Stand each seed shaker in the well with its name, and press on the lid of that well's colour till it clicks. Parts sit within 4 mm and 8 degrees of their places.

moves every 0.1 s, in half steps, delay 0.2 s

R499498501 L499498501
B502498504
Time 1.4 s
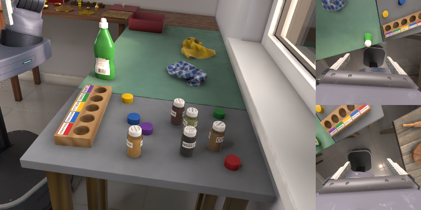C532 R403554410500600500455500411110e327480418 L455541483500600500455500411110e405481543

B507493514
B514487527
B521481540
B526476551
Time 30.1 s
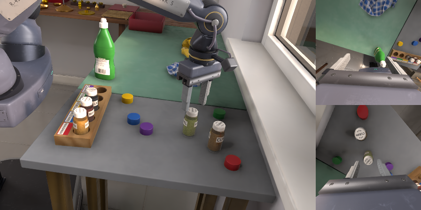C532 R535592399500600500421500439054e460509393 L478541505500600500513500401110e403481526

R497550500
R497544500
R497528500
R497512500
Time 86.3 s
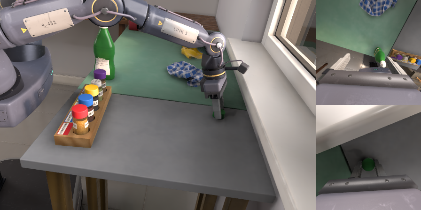C532 R562614426529595488462500408037e473533416 L478541505500600500513500401110e402481526

R397460500500516500500
R391464500499516501500
R391466500499516501500
R394466500499516501500
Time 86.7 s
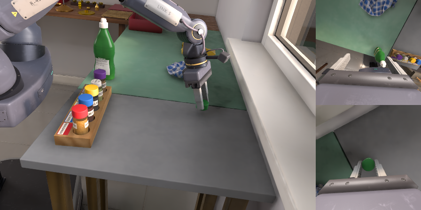C532 R545606426528595486453501412037e462512416 L478541505500600500513500401110e402481526

R388466500500518503500
R388466500500518503500
R390466501499516501500e428446492
R390466501500516500500e427450488
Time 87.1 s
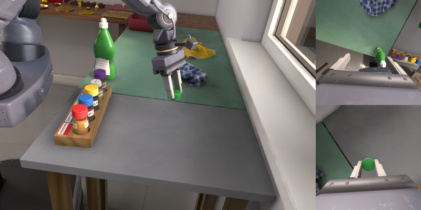C532 R522599426526595482443500418037e447495418 L478541505500600500513500401110e403481526

R390466501500518500500
R390466501499518501500
R390468501499516501500
R391474500499516501500
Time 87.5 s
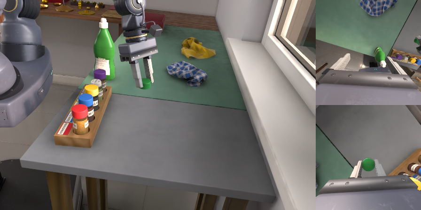C532 R498592427524595480433501426037e430484416 L478541505500600500513500401110e403481526

R391482500499518501500
R397492500499516501500
R428508500499512501500
R462520501501506501500
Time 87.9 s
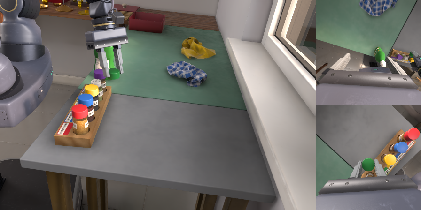C532 R475587427521595476424501435037e414477410 L478541505500600500513500401110e403481526

R484516501
hold
hold
R499506499
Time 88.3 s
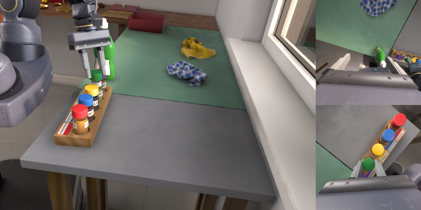C532 R465589427519595476421500439037e410476410 L478541505500600500513500401110e403481526

R499514499
R500516500
R500514500
R499514499
